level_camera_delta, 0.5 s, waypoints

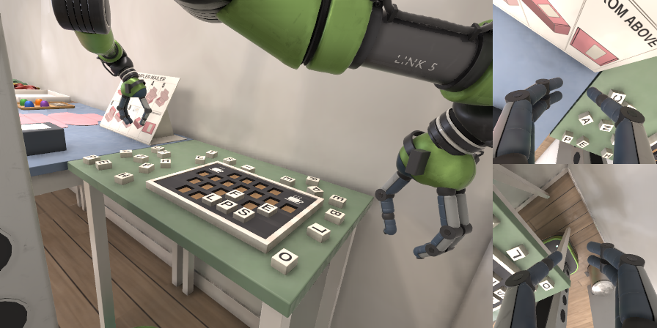R 258 202 331, 0 100 0, 44 0 -90, 37, tips 0 -28 146, 12 26 146, -12 26 146. L -397 202 976, 0 100 0, 99 0 -17, 36, tips 0 27 145, 12 -26 147, -12 -26 147. Base. Camera 296, 3 32 95, 100 -9 0

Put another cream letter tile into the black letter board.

R454500545500492500502t500499500i500501500m500501500 L517504489500474500503t500502500i500499500m500499500 B500500500
